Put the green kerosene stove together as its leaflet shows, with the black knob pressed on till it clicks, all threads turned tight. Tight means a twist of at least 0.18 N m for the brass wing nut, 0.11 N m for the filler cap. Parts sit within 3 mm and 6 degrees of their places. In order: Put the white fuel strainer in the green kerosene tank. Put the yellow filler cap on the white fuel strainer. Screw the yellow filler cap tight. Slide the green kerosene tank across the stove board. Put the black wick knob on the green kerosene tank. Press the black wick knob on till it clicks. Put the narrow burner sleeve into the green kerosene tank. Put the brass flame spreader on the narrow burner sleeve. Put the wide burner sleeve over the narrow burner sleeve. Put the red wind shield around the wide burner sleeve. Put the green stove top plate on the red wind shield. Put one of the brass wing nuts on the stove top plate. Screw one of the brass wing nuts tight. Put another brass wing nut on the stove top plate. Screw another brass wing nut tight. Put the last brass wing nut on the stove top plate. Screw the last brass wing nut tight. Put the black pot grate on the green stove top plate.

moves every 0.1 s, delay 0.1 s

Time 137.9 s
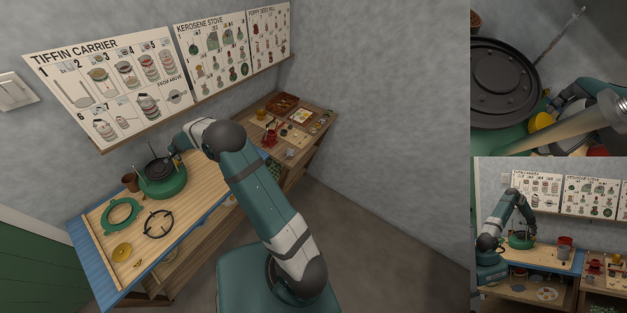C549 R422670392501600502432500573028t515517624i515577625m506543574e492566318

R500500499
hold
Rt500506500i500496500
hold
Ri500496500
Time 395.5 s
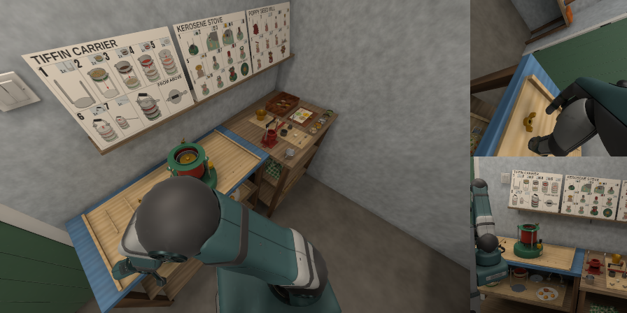C549 R406681280481590539410500456029t515517625i515577625m507544574e481554272

R516507494
R515512495500499501500
R508515497
R501513500500500500500
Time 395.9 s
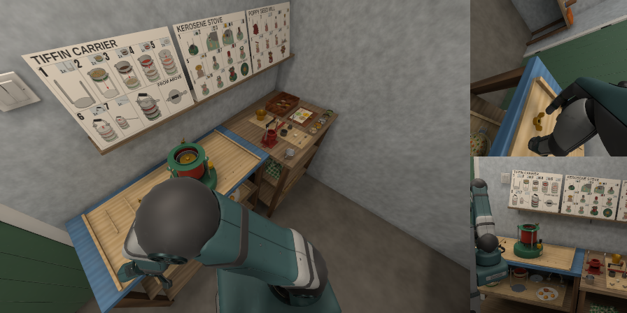C549 R411685278480590539411500455029t515517625i515577625m507544574e479555271

R496508503
R494504505500501500500
R493501505
R495498502
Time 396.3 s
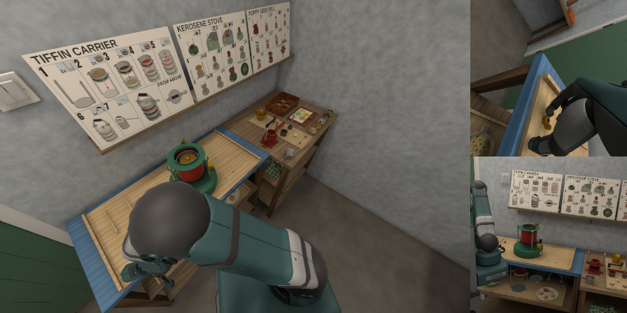C549 R410688279481590539410500456029t515517625i515577625m507544574e477557272

R498495500
R497488500499501500500
R494482501498502499500
R489483502498503499500
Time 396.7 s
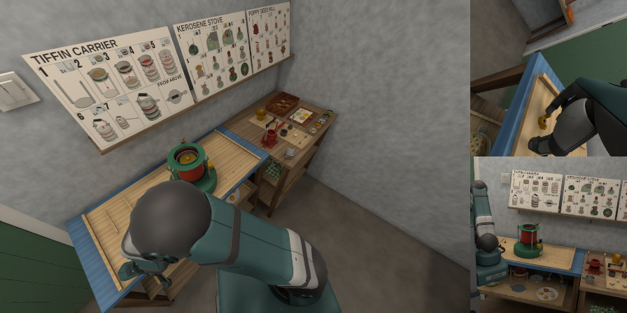C549 R408685280481590539410500457029t515517625i515577625m507544574e479555272

R486487503497503499500
R490493503
hold
R500499500500500500500
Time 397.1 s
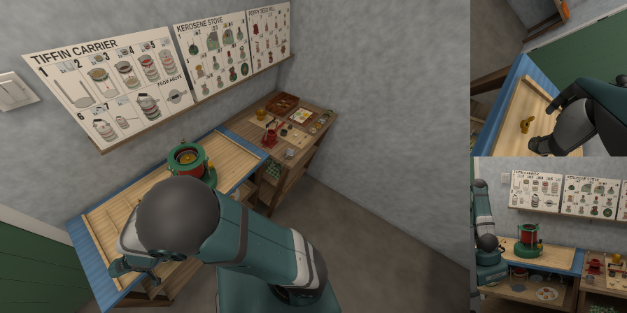C549 R404680280484592537408500460029t515517625i515577625m507544574e481554272

R501500500
hold
hold
R500509500502498501500
R500517499503496501500
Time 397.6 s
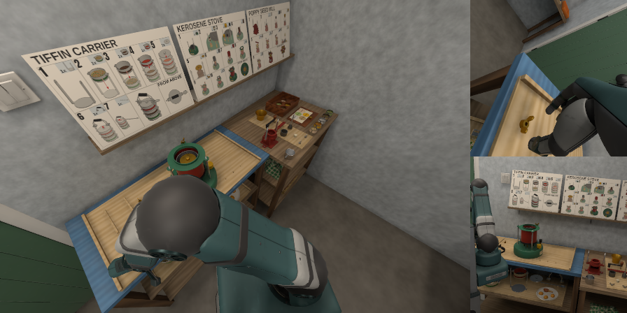C549 R404681280483591538409500459029t515517625i515577625m507544574e479555272

R500520499503497501500
R500516500
R501510500
hold
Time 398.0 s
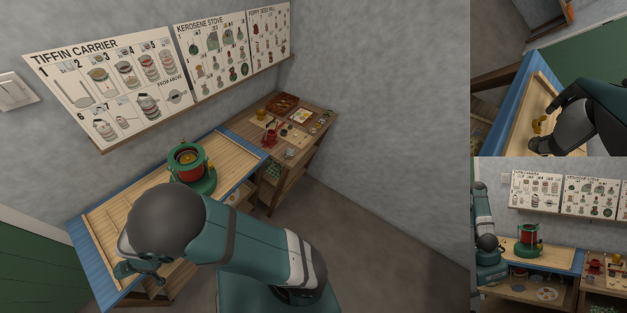C549 R404688280481590539410500457029t515517625i515577625m507544574e475559273

hold
hold
Rt500507499i501495500
hold
Ri500495500
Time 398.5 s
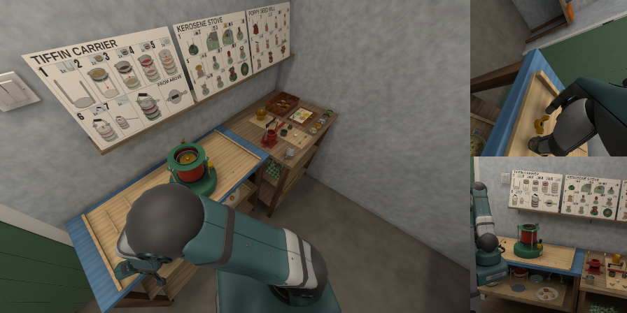C549 R404688280481590539410500457025t515520624i515575625m507544574e475559273

Rt500504500i500496500
Ri500496500
Rt500503500i500496500
Rt500499500i500501500
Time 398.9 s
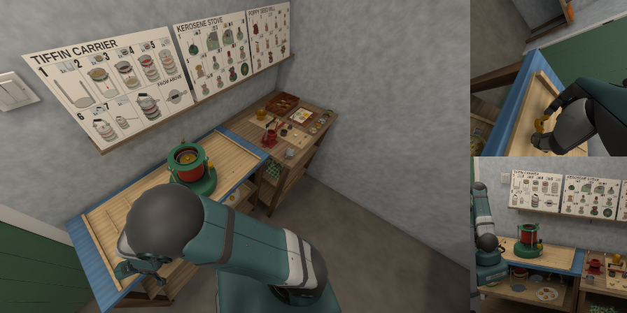C549 R404688280481590539410500457018t516524624i515570625m507544574e475559273

Rt500503499i500497499m500500499
Rt500507499i501493499m500500497
Rt500510498i501490498
Rm500500497
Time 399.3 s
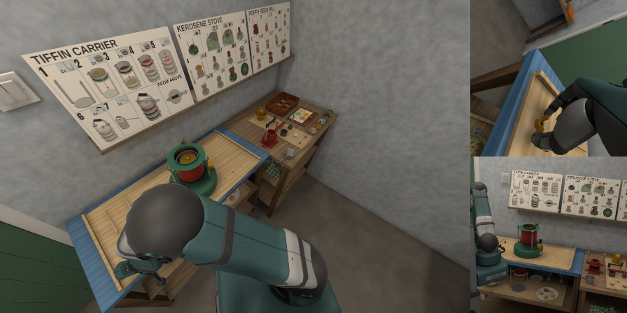C549 R404688280481590539410500457016t515525624i516569625m507544572e475559273

Rt501510498i501490498m500500497
Rm500500497
Rm500500497
Rm500500497
R500494501
R501484502m500500497
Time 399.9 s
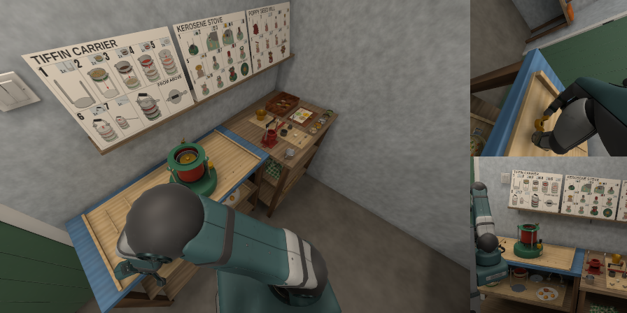C549 R404688280481590539410500457016t515526624i516569625m507544567e476559273

R504474509500502500500
R508468522500505500500m500500497
R511465533500508500500
R513463539500509500500
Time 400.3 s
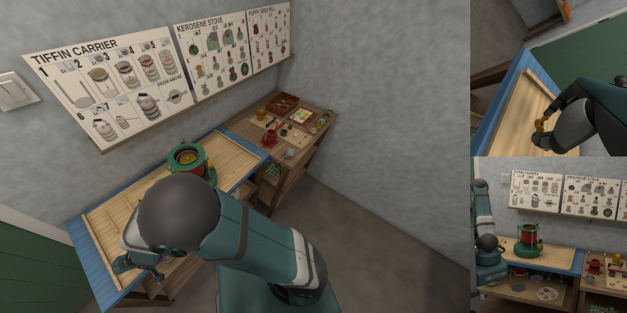C549 R406677286483590540408500461016t515526624i516569625m507544564e485550275

R515463541500509499500
R515462543500510499500
R515462543500510500500
R515462543500510500500
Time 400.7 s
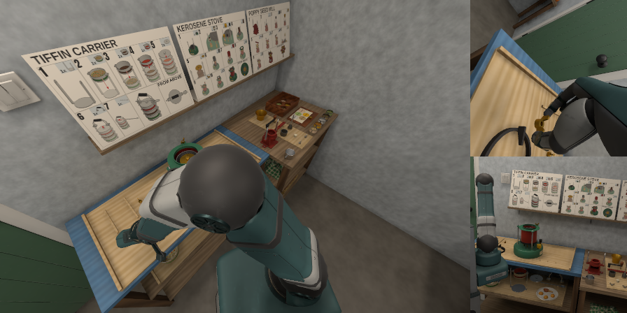C549 R412661303489590542403500474016t515526624i516569625m507544563e500542278

R515462544500510500500
R514462544501510499500
R515462544501509499500
R515461544501510500500
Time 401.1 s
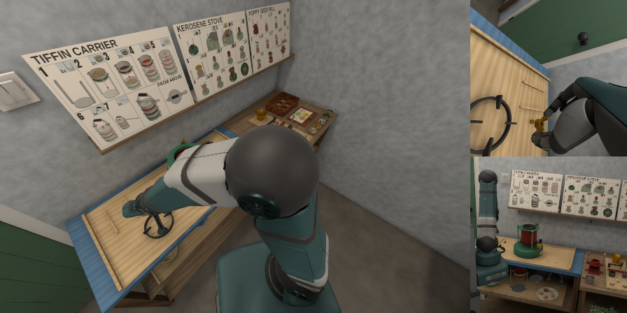C549 R418645320495590543401500488016t515526624i516569625m507544563e511538279

R516463545500510500500
R516466546500510500500
R516474548500510500500
R517486549500510500500
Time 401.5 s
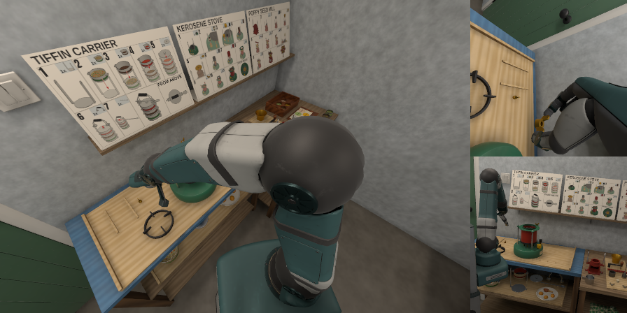C549 R424630338501590543400500502016t515526624i516569625m507544563e518536279

R516496543500509499500
R512501533501507500500
R508501521501504500500
R505500510
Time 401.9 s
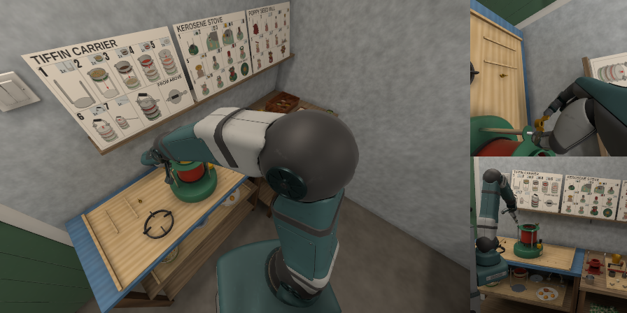C549 R429629353506590543401500514016t515526624i516569625m507544563e516537283

hold
R501500501
hold
hold
R501502500499501501500
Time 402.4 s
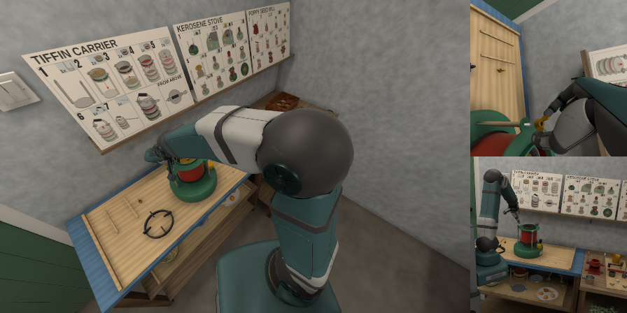C549 R430629355506590543401500514016t515526624i516569625m507544563e516537283

R502503500498503501500
R502504500
R501503500
hold
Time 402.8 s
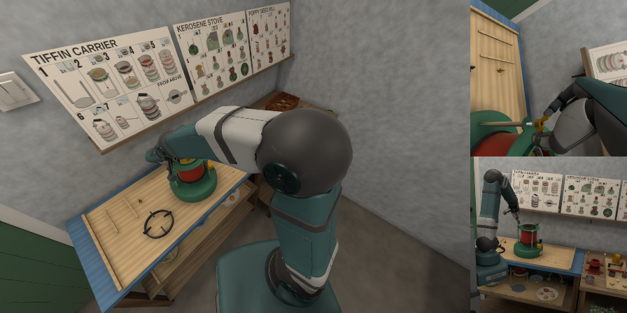C549 R430630355507591541401500517016t515526624i516569625m507544563e516537284

R500501500
hold
hold
R500500499
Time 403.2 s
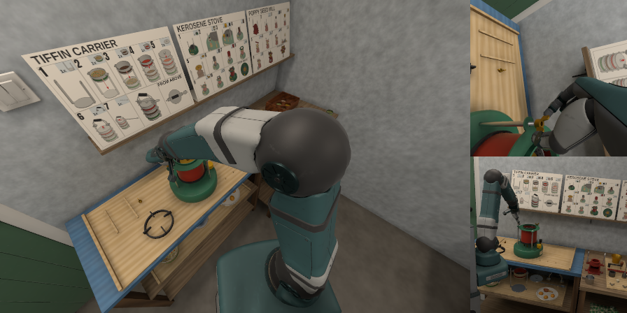C549 R430630355507591541401500517016t515526624i516569625m507544563e516537284

R501500499
R501502499
R500503500
R500503500
R500502500
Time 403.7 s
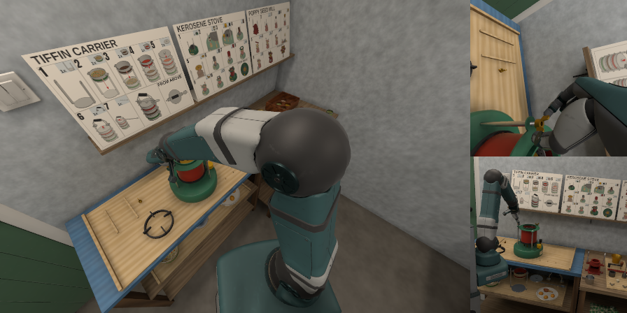C549 R430631354507591541401500517016t515526624i516569625m507544563e516537284

hold
R500501500
hold
hold
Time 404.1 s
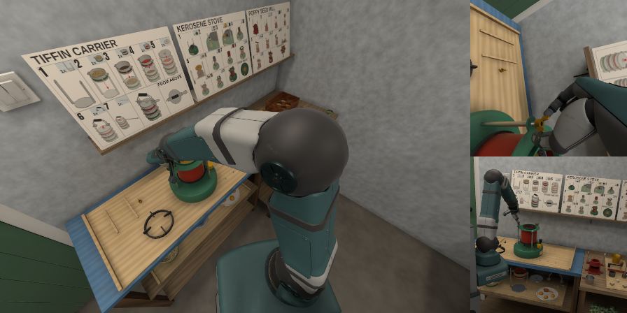C549 R431632354507591541401500517016t515526624i516569625m507544563e516537284

R501500500
R501500499
hold
R500500499
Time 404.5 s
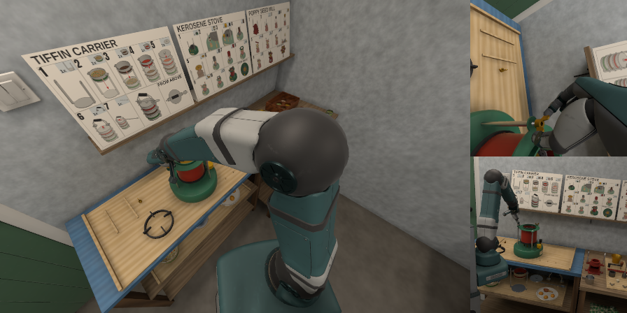C549 R431632354507591541401499517016t515526624i515569625m507544563e516537284

hold
R499501500
hold
hold
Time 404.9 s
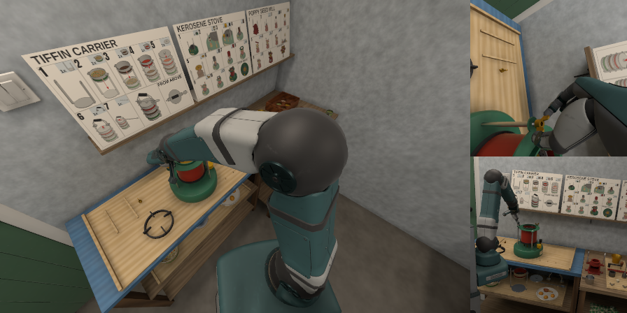C549 R430632354507591541401499517016t515526624i515569625m507544563e515537284

hold
R501500500
hold
hold
hold
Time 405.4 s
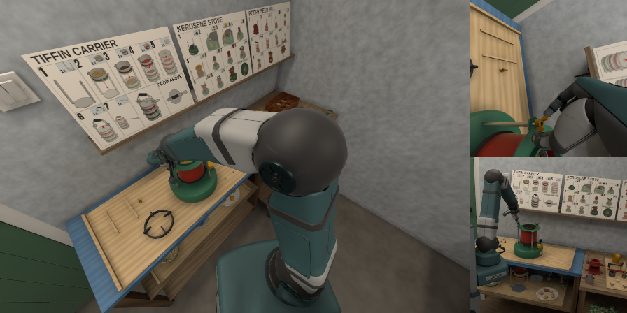C549 R431632354507591541401499517016t515526624i515569625m507544563e515537284

R500502500
R500503500
R500503500
hold
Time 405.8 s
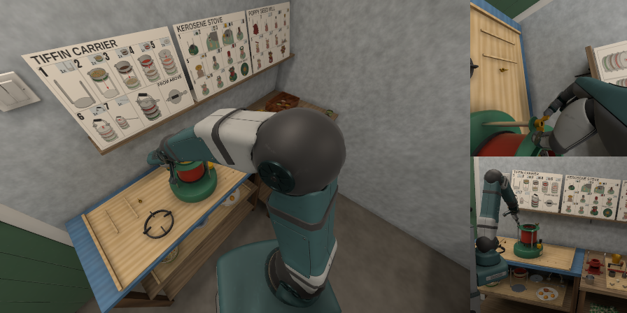C549 R431633354507591541401500517016t515526624i515569625m507544563e515538285

hold
Rt502507499i501493499m500501500
Rt500502500i500498500
Rt500499500i500501500m500499500
Rt500497500i500503500m500499500
Rt500495500i500505500
Rt500492500i500508500m500500505
